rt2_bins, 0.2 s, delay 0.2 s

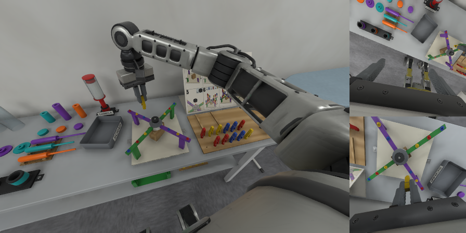R 515 -68 196, -1 0 -100, -26 97 0, 11. L 437 230 425, 0 0 -100, 0 -100 0, 110. Base. Head -24 45. Camera 114 -33 475, 65 -29 -71, -41 -91 0

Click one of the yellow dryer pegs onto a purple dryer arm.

0 136 136 111 130 129 148 255 128 128 128 128 128 128 0 128 128 128 128 128
